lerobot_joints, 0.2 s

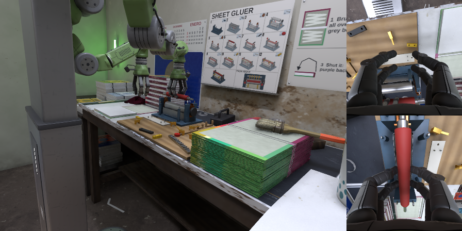R joints -35 33 40 23 140 119 -6, 544 134 1001, -1 -1 -100, -100 -1 1, 20, tips 18 -18 146, 18 18 146, -18 18 146, -18 -18 146. L joints 0 -47 70 94 107 162 8, 345 204 1016, 0 0 -100, 16 99 0, 32, tips 18 24 147, 18 -24 147, -18 -24 147, -18 24 146. Torso joints 827. Base. Camera -251 -766 1185, 63 74 -25, 77 -64 5
{"right_j1.pos": -35.1, "right_j2.pos": 33.3, "right_j3.pos": 39.7, "right_j4.pos": 22.6, "right_j5.pos": 139.8, "right_j6.pos": 118.8, "right_j7.pos": -5.9, "right_grip.pos": 16, "right_thumb_x.pos": 18.4, "right_thumb_y.pos": -18.2, "right_thumb_z.pos": 146.5, "right_index_x.pos": 18.4, "right_index_y.pos": 18.2, "right_index_z.pos": 146.1, "right_middle_x.pos": -18.4, "right_middle_y.pos": 18.2, "right_middle_z.pos": 145.9, "right_ring_x.pos": -18.4, "right_ring_y.pos": -18.4, "right_ring_z.pos": 145.7, "left_j1.pos": -0.2, "left_j2.pos": -46.5, "left_j3.pos": 70.2, "left_j4.pos": 94.0, "left_j5.pos": 107.0, "left_j6.pos": 162.0, "left_j7.pos": 8.4, "left_grip.pos": 25, "left_thumb_x.pos": 18.3, "left_thumb_y.pos": 24.0, "left_thumb_z.pos": 146.5, "left_index_x.pos": 18.4, "left_index_y.pos": -24.1, "left_index_z.pos": 146.5, "left_middle_x.pos": -18.4, "left_middle_y.pos": -24.0, "left_middle_z.pos": 146.9, "left_ring_x.pos": -18.4, "left_ring_y.pos": 24.2, "left_ring_z.pos": 146.4, "t1.pos": 827.5, "forward.pos": 0.0, "left.pos": 0.0, "turn_left.pos": 0.0}

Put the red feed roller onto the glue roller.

{"right_j1.pos": -34.9, "right_j2.pos": 33.0, "right_j3.pos": 38.4, "right_j4.pos": 23.5, "right_j5.pos": 141.1, "right_j6.pos": 116.7, "right_j7.pos": -4.8, "right_grip.pos": 5, "right_thumb_x.pos": 18.4, "right_thumb_y.pos": 1.5, "right_thumb_z.pos": 138.4, "right_index_x.pos": 18.4, "right_index_y.pos": -7.7, "right_index_z.pos": 134.3, "right_middle_x.pos": -18.4, "right_middle_y.pos": -7.4, "right_middle_z.pos": 134.7, "right_ring_x.pos": -18.4, "right_ring_y.pos": 5.9, "right_ring_z.pos": 134.6, "left_j1.pos": -0.2, "left_j2.pos": -46.5, "left_j3.pos": 70.2, "left_j4.pos": 94.0, "left_j5.pos": 107.0, "left_j6.pos": 162.0, "left_j7.pos": 8.4, "left_grip.pos": 25, "left_thumb_x.pos": 18.3, "left_thumb_y.pos": 24.1, "left_thumb_z.pos": 146.6, "left_index_x.pos": 18.4, "left_index_y.pos": -23.9, "left_index_z.pos": 146.5, "left_middle_x.pos": -18.4, "left_middle_y.pos": -23.8, "left_middle_z.pos": 147.0, "left_ring_x.pos": -18.4, "left_ring_y.pos": 24.8, "left_ring_z.pos": 146.7, "t1.pos": 827.6, "forward.pos": 0.1, "left.pos": 0.2, "turn_left.pos": 0.0}
